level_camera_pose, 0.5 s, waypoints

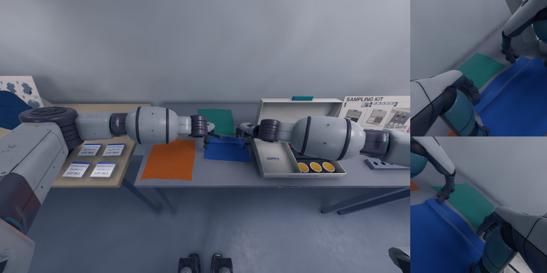R 215 628 494, -1 100 4, -22 -4 98, 67, tips 21 13 154, 30 101 155, 6 101 154. L 17 628 493, -1 100 -2, -25 -2 -97, 71, tips 21 -13 153, 30 -102 155, 6 -106 154. Base. Head 0 50. Camera 672, 0 77 64, 100 0 0
R554657373499600504478496598067t500500500i500500500m500500500 L504657373499600498475498403071t500500500i500500500m500500500 B500500500 E500500

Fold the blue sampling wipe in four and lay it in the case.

R554657375499600502478498598031t500519500i500479500m500479500 L505657376500600499471499404034t500482500i500521500m499522500
